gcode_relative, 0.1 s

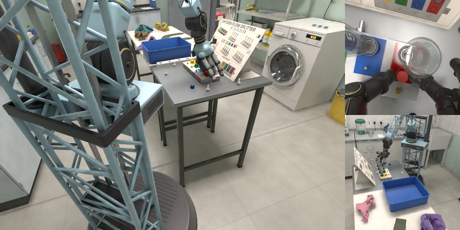R 646 -156 860, 17 -20 -96, -61 -79 5, 21, tips 0 -23 175, 30 94 176, 0 21 178, -30 108 170. Base. Camera -334 -398 1290, 72 35 -60, 40 -91 -5

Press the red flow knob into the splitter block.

G91 G1 X-0.1 Y-0.1 Z6.0 A0.0 B0.0 C0.0 S27.8
M100 (thumb) 0.0 -4.6 -0.1
M100 (index) 0.0 2.1 -1.1
M100 (middle) 0.0 4.0 0.0
